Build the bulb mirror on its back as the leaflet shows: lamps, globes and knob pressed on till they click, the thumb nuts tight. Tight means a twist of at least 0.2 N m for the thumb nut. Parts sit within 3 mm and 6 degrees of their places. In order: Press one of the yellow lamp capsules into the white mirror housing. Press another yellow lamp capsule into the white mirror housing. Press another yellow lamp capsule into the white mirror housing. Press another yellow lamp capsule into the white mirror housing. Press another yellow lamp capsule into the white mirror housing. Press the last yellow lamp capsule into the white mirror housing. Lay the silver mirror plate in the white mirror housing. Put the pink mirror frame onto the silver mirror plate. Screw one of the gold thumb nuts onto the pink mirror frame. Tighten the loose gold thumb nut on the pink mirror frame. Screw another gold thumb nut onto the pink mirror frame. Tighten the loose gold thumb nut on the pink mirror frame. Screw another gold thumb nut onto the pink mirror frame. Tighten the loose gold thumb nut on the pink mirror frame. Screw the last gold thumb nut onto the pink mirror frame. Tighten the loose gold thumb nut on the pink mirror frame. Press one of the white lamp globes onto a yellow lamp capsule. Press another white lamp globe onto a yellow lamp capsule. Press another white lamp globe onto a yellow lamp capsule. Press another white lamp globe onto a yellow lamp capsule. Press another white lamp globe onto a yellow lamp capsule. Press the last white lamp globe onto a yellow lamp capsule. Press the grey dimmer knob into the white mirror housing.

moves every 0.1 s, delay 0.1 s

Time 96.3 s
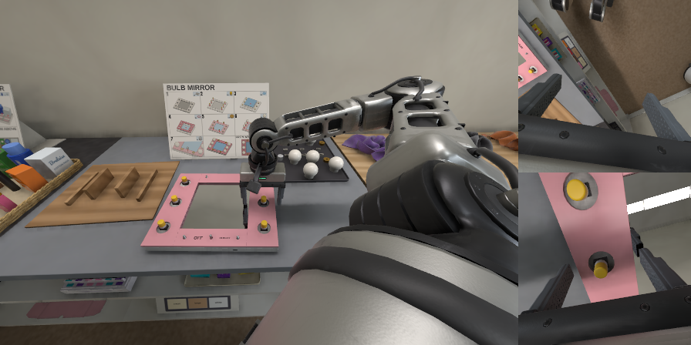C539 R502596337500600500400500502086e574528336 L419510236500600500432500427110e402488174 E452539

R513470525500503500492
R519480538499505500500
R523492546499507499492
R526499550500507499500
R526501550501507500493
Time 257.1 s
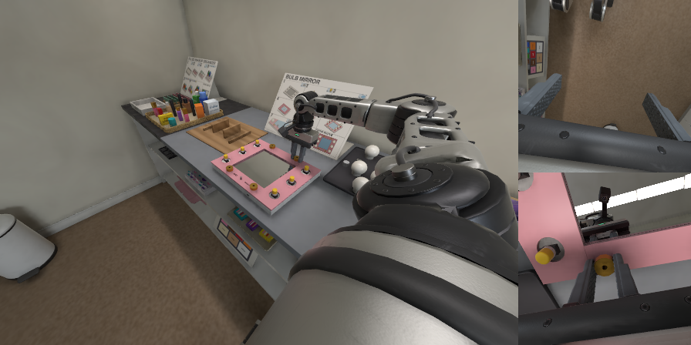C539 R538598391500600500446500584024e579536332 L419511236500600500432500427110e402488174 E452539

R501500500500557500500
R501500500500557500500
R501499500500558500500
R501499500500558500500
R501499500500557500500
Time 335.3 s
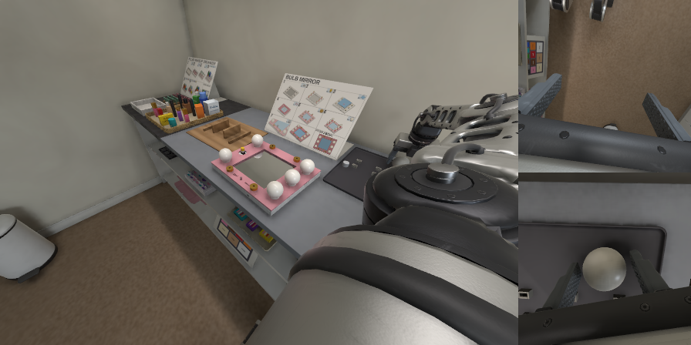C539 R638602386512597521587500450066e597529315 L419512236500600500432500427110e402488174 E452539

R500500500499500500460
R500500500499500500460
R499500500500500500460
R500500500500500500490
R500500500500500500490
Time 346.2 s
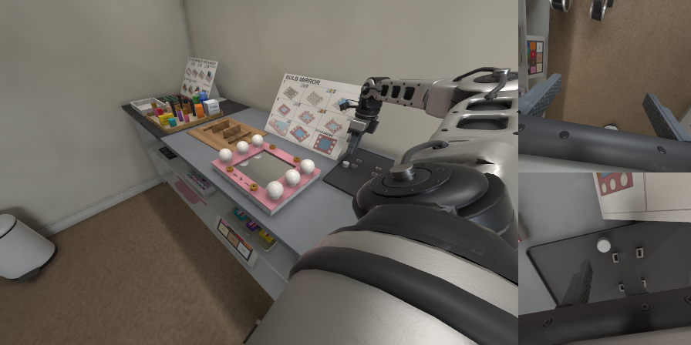C539 R589589392500600500570500571035e591523321 L419512236500600500432500427110e402488174 E452539

R499530501
R499536501
R500531500
R500521500
R500510500
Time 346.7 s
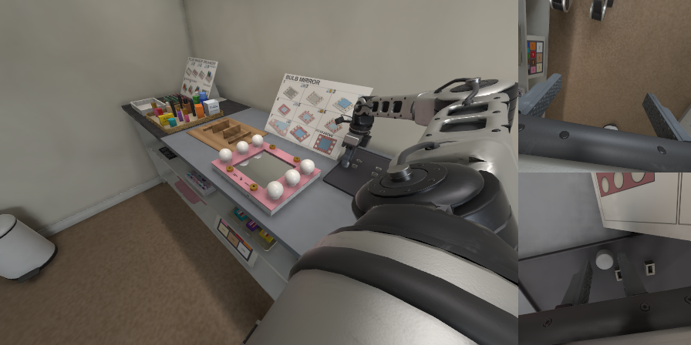C539 R589604392500600500570500571035e589527324 L419512236500600500432500427110e402488174 E452539

hold
hold
R501500500500500500465
hold
R500500500
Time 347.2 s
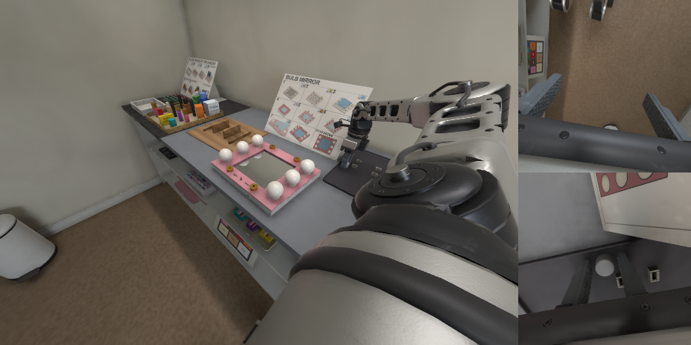C539 R589606392500600500570500571023e588527324 L419512236500600500432500427110e402488174 E452539

hold
hold
hold
R500490500
R500479500
R499466500
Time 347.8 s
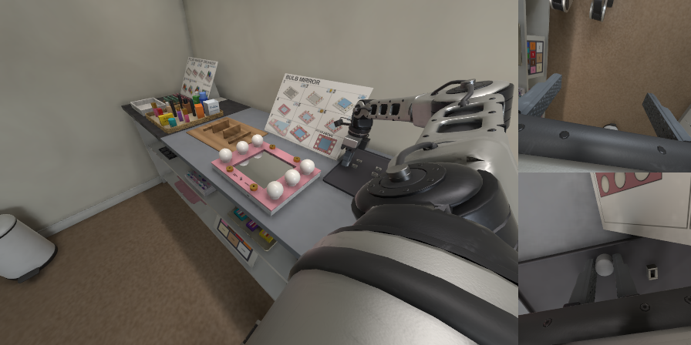C539 R589601392500600500570500571023e589526323 L419512236500600500432500427110e402488174 E452539

R496458499
R486457496
R474462492e506493492
R462475489
R453488487
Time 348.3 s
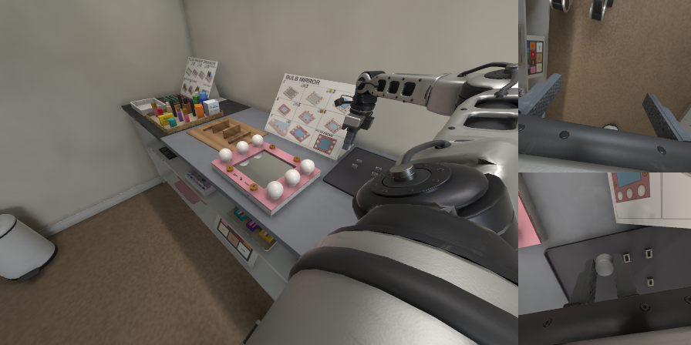C539 R578582390500600501570499571023e592521319 L419512236500600500432500427110e402488174 E452539

R449497486
R448500486
R448500486
R448500485
R448500485
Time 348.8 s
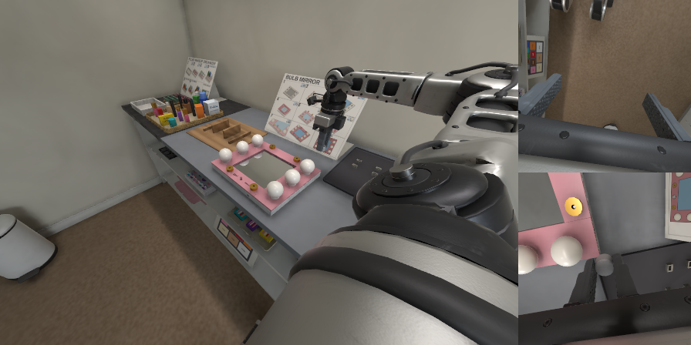C539 R551581382501600500570499571023e590523322 L419512236500600500432500427110e402488174 E452539

R448500486
R448501486
R448500486
R448500486
R448500486
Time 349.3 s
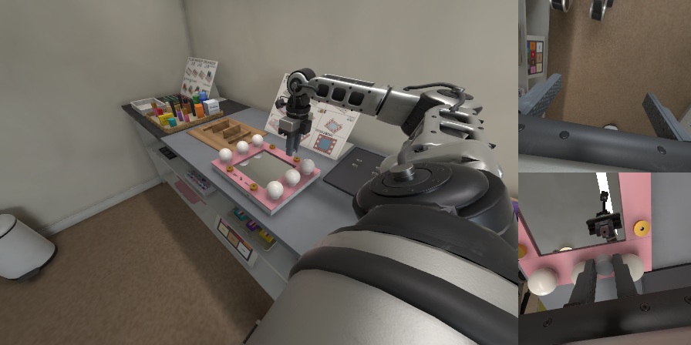C539 R520581374500600500570500571023e580534332 L419512236500600500432500427110e402488174 E452539

R448501485
R448500486e463519519
R448500486e460517517
R449502486
R455514487
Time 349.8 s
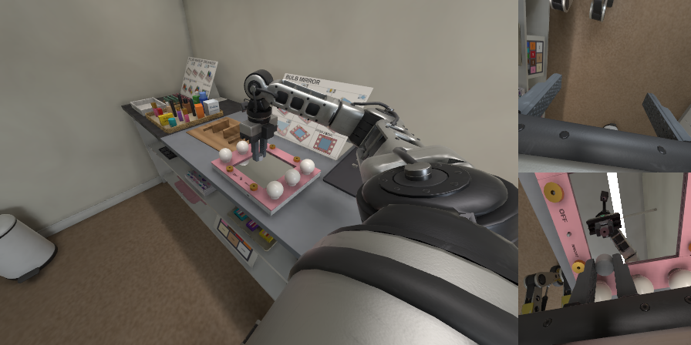C539 R495581367500600500570500571023e560545342 L419512236500600500432500427110e402488174 E452539

R464525490
R479526494
R491522498
R499513500
hold
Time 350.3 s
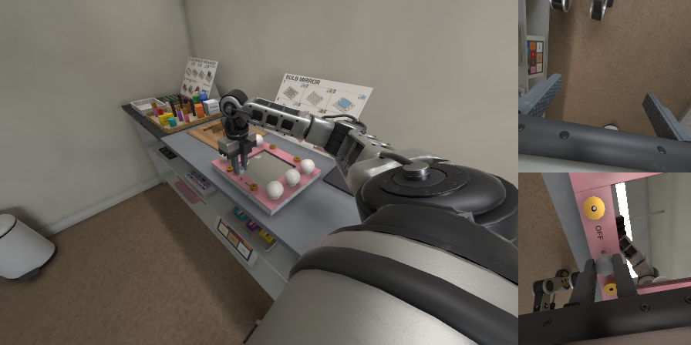C539 R485592365500600500570500571023e552551343 L419512236500600500432500427110e402488174 E452539

hold
hold
R499506499
R499513499
R499516499
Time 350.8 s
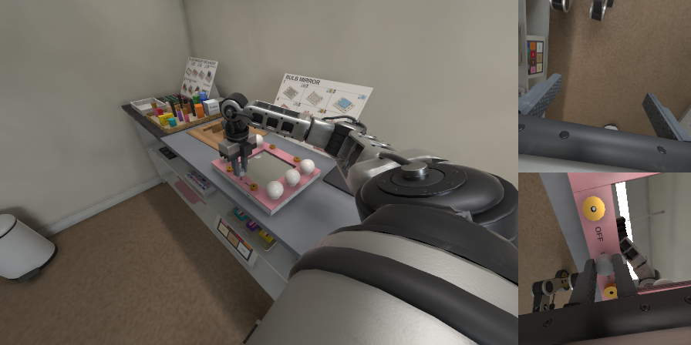C539 R485596364500600500570500571023e552552342 L419512236500600500432500427110e402488174 E452539

R500515500
R500514500
R500513500
R500512500
R500511500
